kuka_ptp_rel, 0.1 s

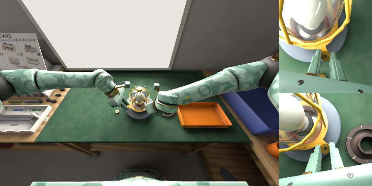R joints 103 28 -118 124 -153 75 67, 447 -68 70, 42 16 -89, 38 -92 1, 19. L joints 96 37 -107 103 -97 60 -54, 460 74 70, -6 -43 -90, -99 14 0, 19. Torso joints 293. Base. Head 0 49. Camera 163 -1 525, 66 0 -75, 0 -100 0

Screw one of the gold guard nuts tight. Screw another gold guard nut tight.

R: PTP_REL {A1 -0.47, A2 -1.67, A3 0.75, A4 -0.62, A5 -1.00, A6 4.46, A7 4.44}
R: GRIP(0.0)
L: PTP_REL {A1 0.08, A2 -1.65, A3 -0.04, A4 -3.03, A5 2.53, A6 3.45, A7 -9.44}
L: GRIP(0.0)
